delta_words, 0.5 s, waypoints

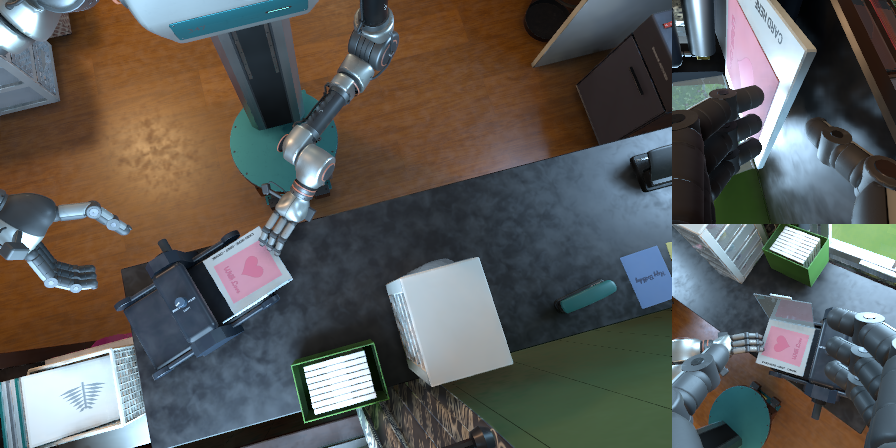R -372 696 84, 63 70 -32, -59 18 -79, 74, tips 0 -52 145, 23 40 147, 0 40 147, -23 40 147. L -160 1136 166, -47 47 -75, 25 88 39, 32, tips 0 25 145, 23 -24 147, 0 -24 147, -23 -24 147. Camera 1185, 0 98 19, 100 0 0

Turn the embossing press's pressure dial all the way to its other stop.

R right 8 down 102 near 28 tipaway 18 cw 34 tipleft 5 close 32t500519500i500486500m500486500r500486500 L right 28 up 19 away 55 tipaway 3 ccw 3 tipright 2 open 1t500500500i500500500m500500500r500500500
